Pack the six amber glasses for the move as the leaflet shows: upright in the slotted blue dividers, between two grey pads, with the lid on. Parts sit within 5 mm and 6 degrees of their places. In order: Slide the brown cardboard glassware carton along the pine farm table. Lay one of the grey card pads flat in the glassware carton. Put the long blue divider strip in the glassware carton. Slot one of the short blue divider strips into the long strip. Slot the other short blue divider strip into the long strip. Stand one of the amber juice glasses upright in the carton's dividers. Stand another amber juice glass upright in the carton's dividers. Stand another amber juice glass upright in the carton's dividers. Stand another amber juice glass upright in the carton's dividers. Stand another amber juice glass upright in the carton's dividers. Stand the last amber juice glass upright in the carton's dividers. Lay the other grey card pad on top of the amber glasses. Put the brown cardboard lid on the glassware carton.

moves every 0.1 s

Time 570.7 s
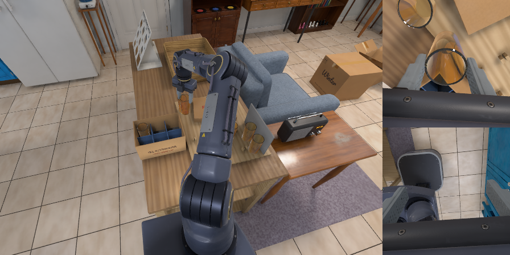C552 R621564180500600500525500403110e551537162 L494664425500600500587500451055e527579360 E576552

L484445483
L471462468
L460482455
L454494450e487475483
L454500450
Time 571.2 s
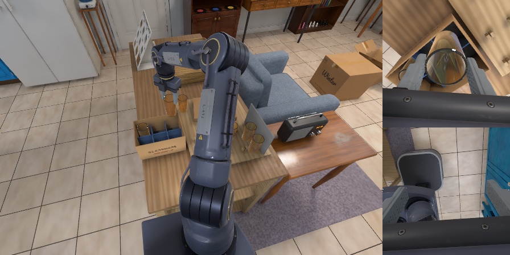C552 R621564180500600500525500403110e552537163 L475651404500600501587500451055e522562349 E576552

L455502450
L454502449
L455501451
L457501454
L467501464e487499499
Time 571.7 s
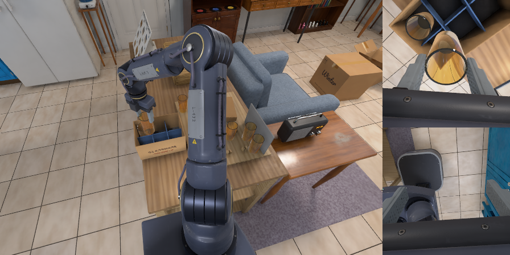C552 R621564180500600500525500403110e552537163 L452652378500600500587500451055e511555344 E576552

L477501474
L489500486
L497499496
hold
hold
L498512500500501500500
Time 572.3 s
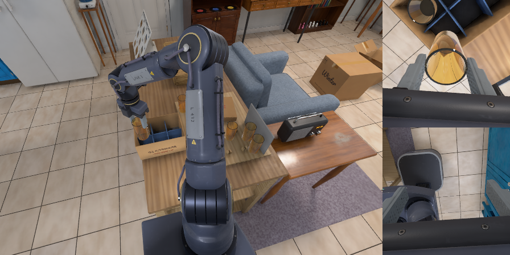C552 R621564180500600500525500403110e552537163 L448653373500600500587500451055e509556344 E576552

L498526501
L498539501
L499547500
L499547500
L499543499
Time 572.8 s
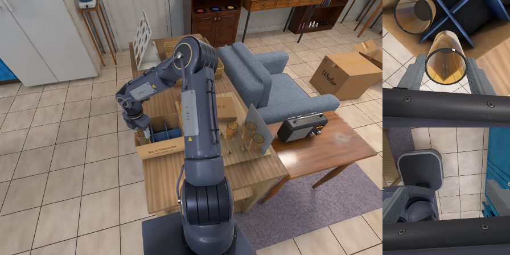C552 R621564180500600500525500403110e552537163 L447675374500600500587500451055e505568354 E576552

L500532499e495521514
L501521499500500500510
L500508499500500501507
hold
L500499499
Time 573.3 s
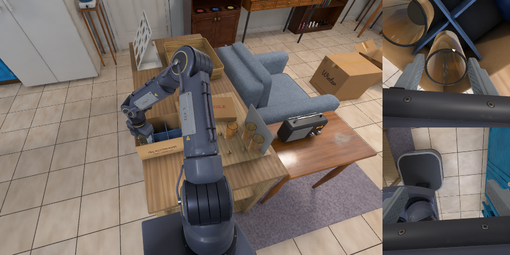C552 R621565180500600500525500403110e551537163 L447685374499600500587500451065e503574358 E576552

hold
hold
hold
hold
L499487499
L500474500
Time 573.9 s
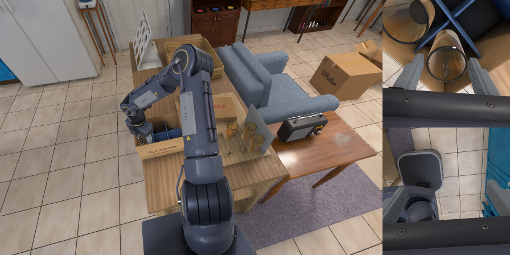C552 R621564180500600500525500403110e552537162 L447682374499600500587501451062e504573357 E576552

L504463505501500499500
L510461514501500499503
L520475531
L529493548499500500505
L534503556e520520514
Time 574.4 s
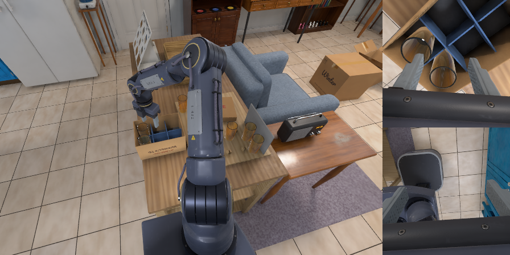C552 R621565180500600500525500403110e551537163 L457669391500600500587500451067e511567354 E576552

L535504557500500500507e519524515
L535503556e515525515
L535503556e511527515
L534503555e506531516
L533503554501500499504e501535516
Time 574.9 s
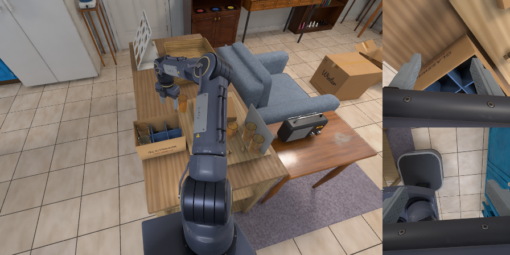C552 R621564180500600500525500403110e551537162 L476671422500600500587500451073e518582362 E576552

L530503550
L527502546
L522501538
L517501530
L509500518
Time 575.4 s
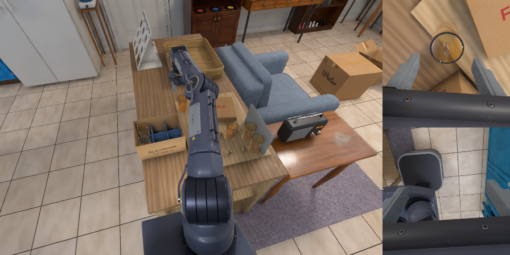C552 R621564180500600500525500403110e551537162 L489673444500600500587500451073e511603369 E576552

L503500506
hold
hold
L499500499
L499511499500501500500
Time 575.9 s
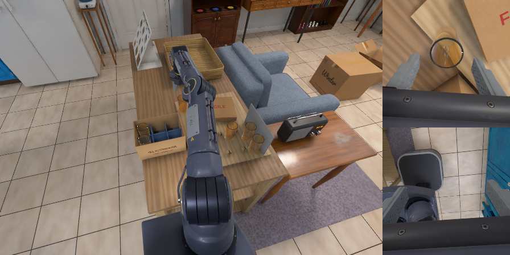C552 R621564180500600500525500403110e551537162 L490674445500600500587500451073e509606369 E576552

L499522498
L499526498
L499523498
L499513499
L499503499
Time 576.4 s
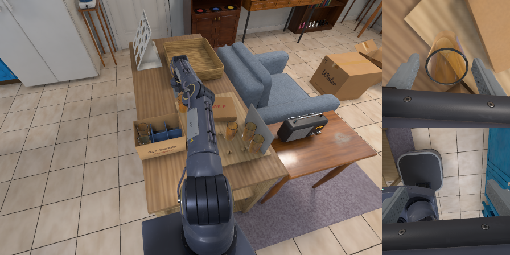C552 R621564180500600500525500403110e551537162 L490685444500600500587500450073e509613369 E576552

hold
L500499499500500500460
L500499499500500500460
L499499499500500500460
hold
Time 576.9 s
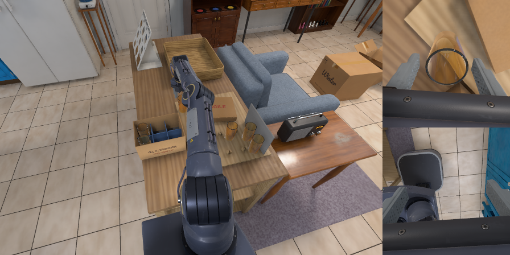C552 R621564180500600500525500403110e551537162 L490685445500600500587500450069e509613370 E576552

hold
L499499498500500500460
L499499498500500500490
L499499499500500500490
L500499499500500500490
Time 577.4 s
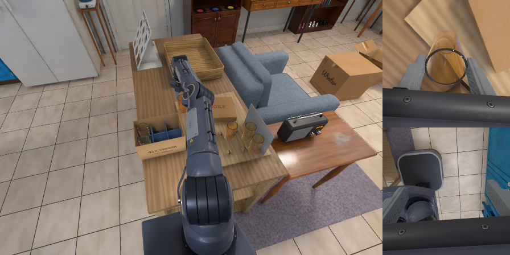C552 R621564180500600500525500403110e551537162 L490685445500600500587500450055e509613370 E576552

hold
hold
hold
hold
L500488498
L500473497500499500500
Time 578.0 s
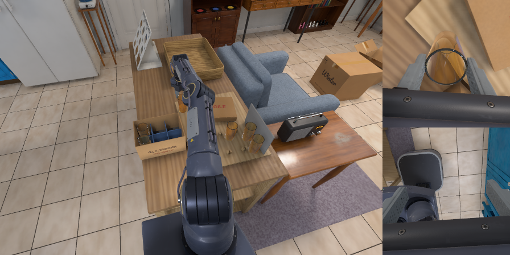C552 R621564180500600500525500403110e551537162 L490681444500600500587500450055e509611369 E576552

L500455498
L499443497
L494439490
L487444480e512454488
L481465469e518455485
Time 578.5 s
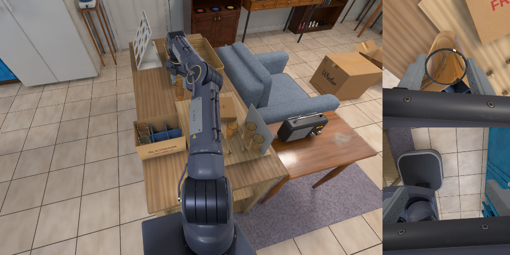C552 R621564179500600500525500403110e551537162 L486653438500600501587500451055e513592366 E576552

L476484461e516458483
L471494454e511461482
L467499448e505464481
L464502442e500467480
L465503442e495472481
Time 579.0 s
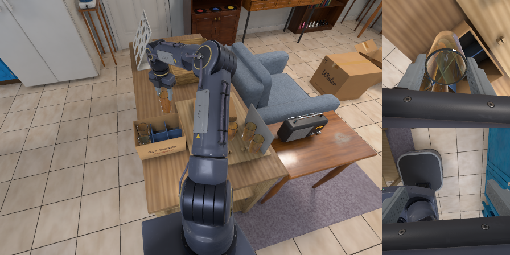C552 R621564180500600500525500403110e551537163 L470652411500600501587500451055e518570355 E576552

L468502449e492479485
L475501460e493485489
L484500474
L493499488
hold
